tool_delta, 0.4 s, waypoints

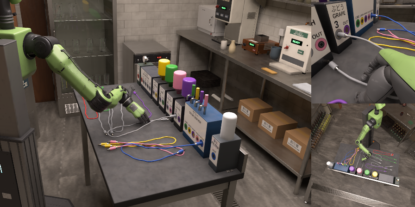R -22 831 1548, 49 82 31, 52 2 -85, 15, tips 15 25 124, 15 67 125, 6 43 74, -10 40 66. Base. Camera 845, 2 42 91, 100 -4 0

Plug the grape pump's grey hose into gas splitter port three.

R513504509495499507503t500500500i499505501m500500500r500501500 B500500500
